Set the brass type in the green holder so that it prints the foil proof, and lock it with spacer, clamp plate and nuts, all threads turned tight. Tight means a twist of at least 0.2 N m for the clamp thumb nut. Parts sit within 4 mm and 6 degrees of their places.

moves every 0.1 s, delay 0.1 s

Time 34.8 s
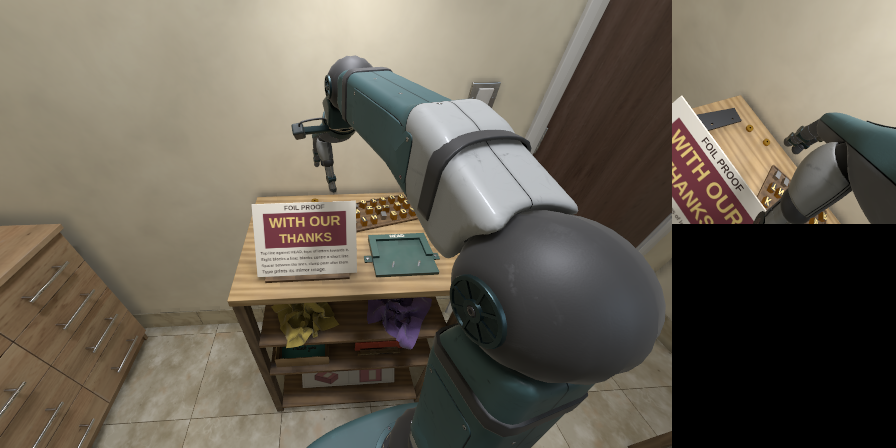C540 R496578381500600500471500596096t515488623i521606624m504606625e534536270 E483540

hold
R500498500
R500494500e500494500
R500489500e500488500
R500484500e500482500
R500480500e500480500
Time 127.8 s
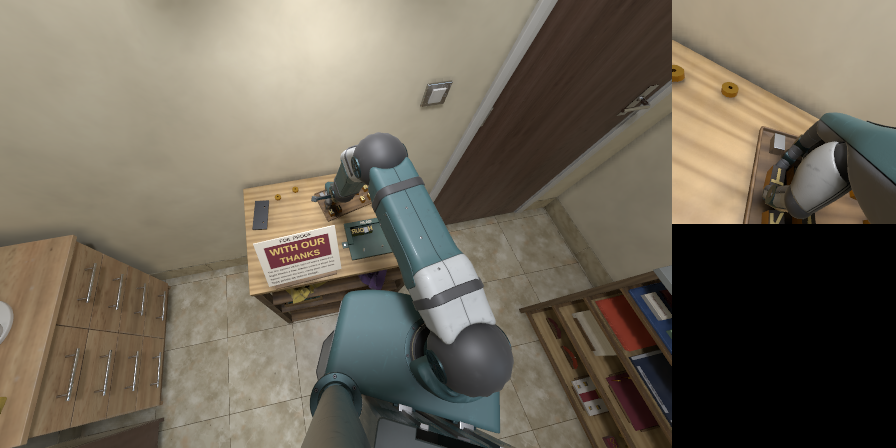C564 R493730384481597486495514599009t516530624i516563625m506544572e522597326 E514563

R501484499i501492498m500500497
R502475498m500500497
R509472490500501500500
R522478477501503501500t500508499m500500497
R533486466502505501500
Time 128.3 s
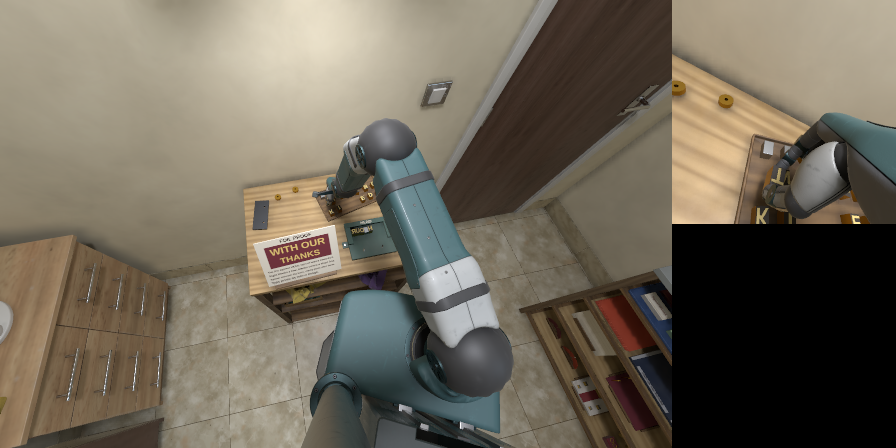C564 R496719381481597486496513599009t516530624i515564625m506544567e524587324 E514563

R539493460503505501500m500500497
R542498458503506501500
R542501457502507501500
R542504457502507501500m500501498
R542507457503508500500
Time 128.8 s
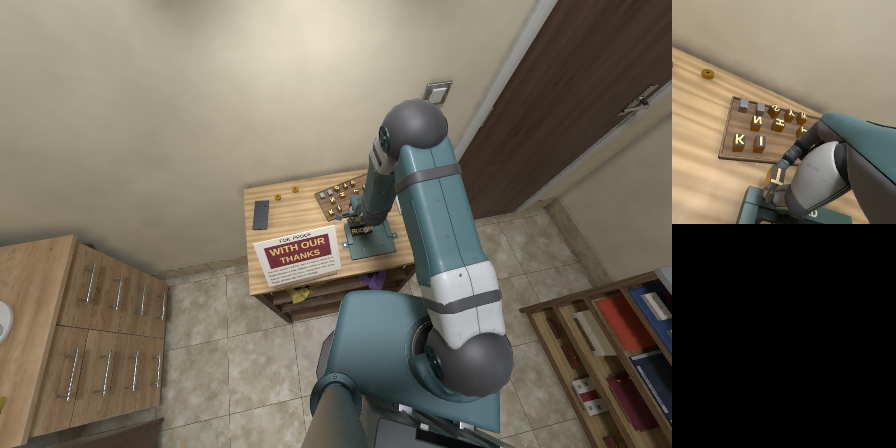C564 R517717360477597494508508599009t516530624i515564625m507544564e532577323 E514563

R540509460503508500500
R535509465502508500500
R527513474501506500500
R516520485501504500500
R507521494
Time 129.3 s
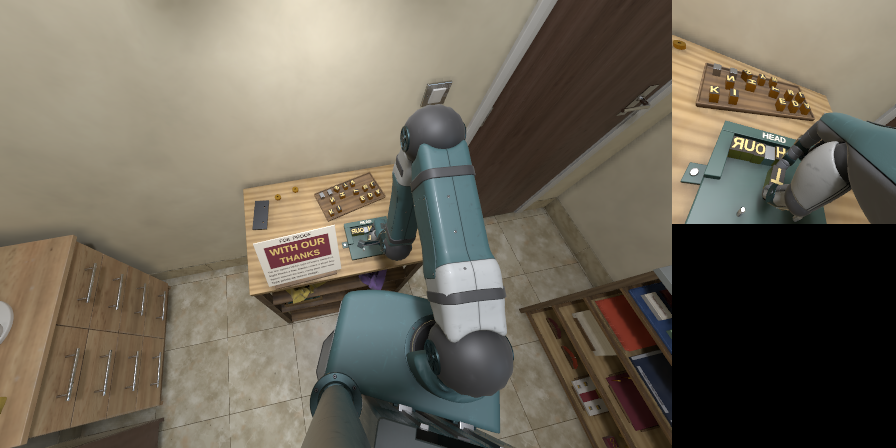C564 R534723342476597501520504598009t516530624i515564625m507545562e542583328 E514563

R502515498
R500507500499496497500
R499503501498489492500
R498502501499482488500
R497501501499478485500
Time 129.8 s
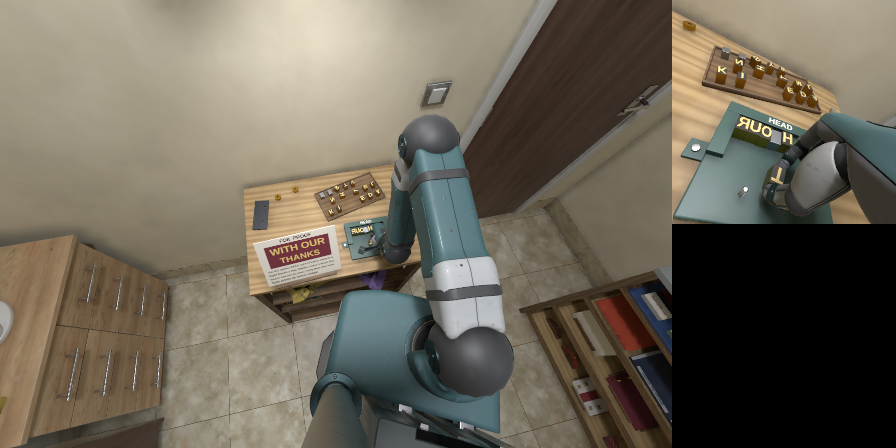C564 R535728341484599498511503599009t516531624i515564625m507545562e543589330 E514563

R497500500500476484500
R497501500502475484500
R497501499504474484500
R497501498505475484500t499507498
R497501497506475485500
